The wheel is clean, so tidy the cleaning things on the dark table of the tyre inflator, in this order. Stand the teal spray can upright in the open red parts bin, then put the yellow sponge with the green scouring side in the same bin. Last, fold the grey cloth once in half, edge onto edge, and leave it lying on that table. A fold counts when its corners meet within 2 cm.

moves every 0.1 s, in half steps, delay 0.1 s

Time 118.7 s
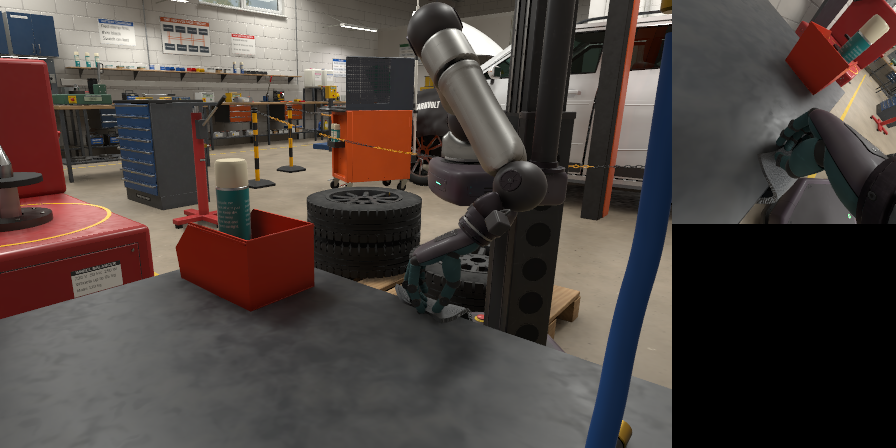C515 R536581428496600498405497532009t514536623i521561625m504560625r488562621l472563609e543468482

Rt501487503m499507503
Rt501486503m499507503
hold
Rt502486502
Rm500507502
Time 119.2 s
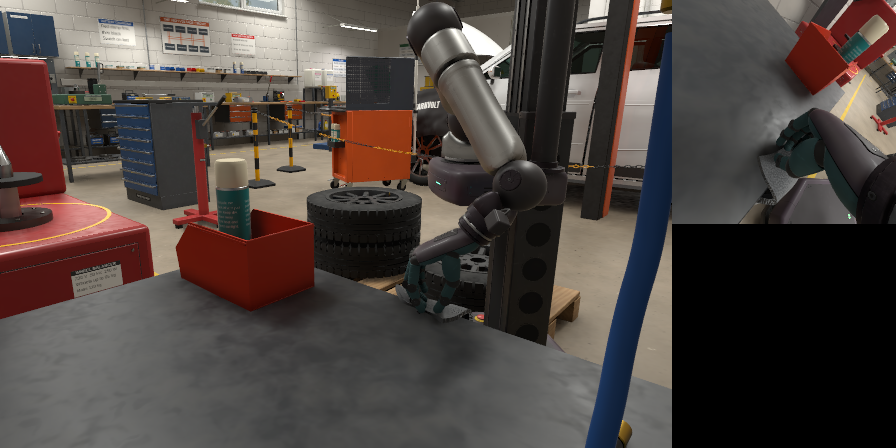C515 R536580428496600498405497532012t514534624i521561625m504561626r488562621l472563609e543468482

hold
Rt503487502
hold
hold
Rt503487503
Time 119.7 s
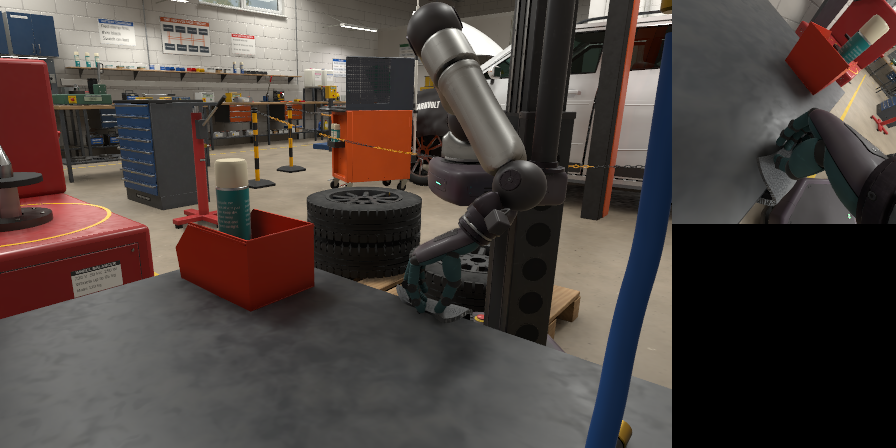C515 R536580428496600498405497532014t514533624i521561625m504561625r488562621l472563609e543468482

hold
hold
hold
Rt502490502m500503502
Rt502490501
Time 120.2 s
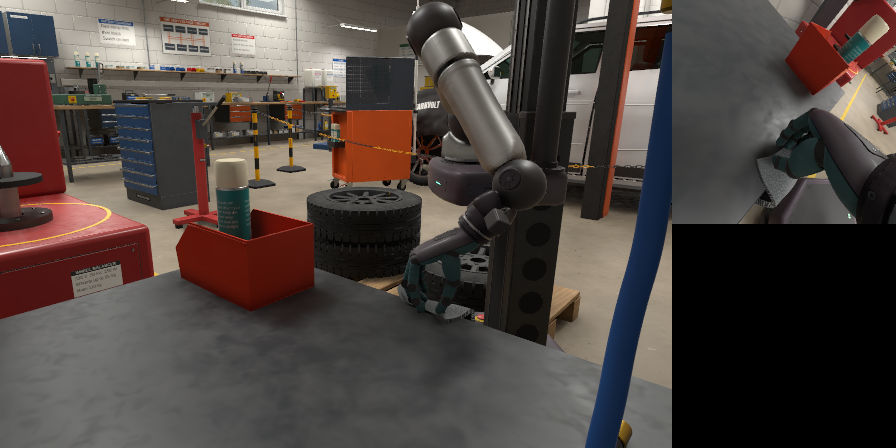C515 R536580428496600498405497532016t515531625i521561625m504564626r488562621l472563609e543468482

Rt502491501m500502501
Rm500502501
Rt502492501m500502501
Rt501493501
Rm500501500
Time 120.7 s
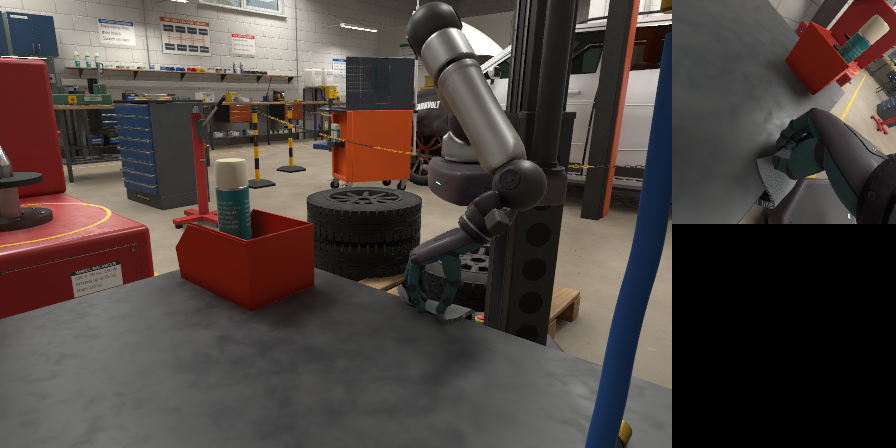C515 R536580428496600498405497532017t516530625i521561625m504563626r488562621l472563609e543468482

Rt501494501
Rt501495501
Rm499500501
hold
Rt501496501
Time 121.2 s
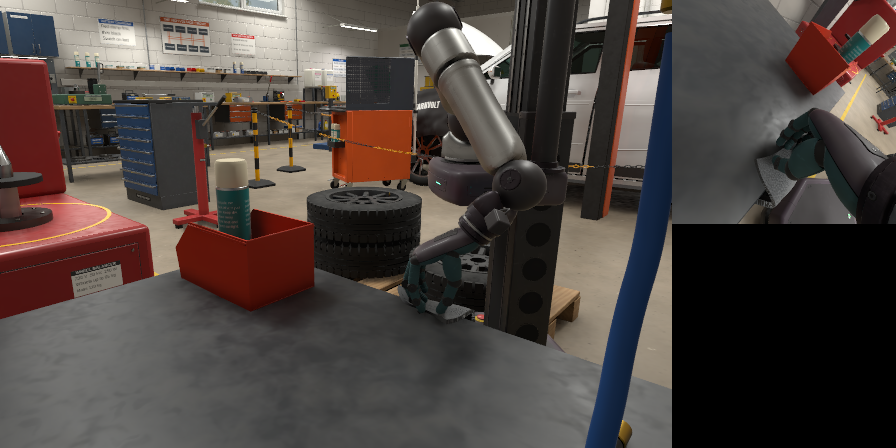C515 R536580428496600498405497532016t516530625i521561625m504562626r488562621l472563609e543468482

hold
Rt500497501m501500500
hold
Rt500498501m500499500
Rm500499500
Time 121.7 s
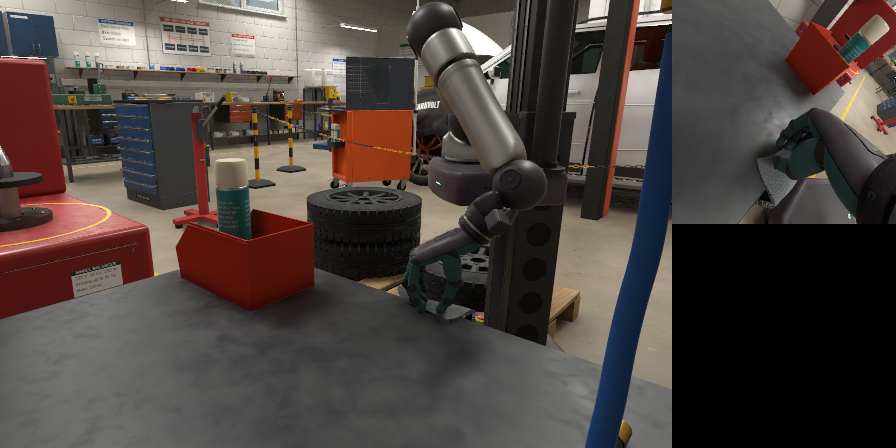C515 R536580428496600498405497532016t516531625i521561625m504562626r488562621l472563609e543468482

Rt500498501
hold
Rt500498501
R501510503t500498501
R498508496502498501500
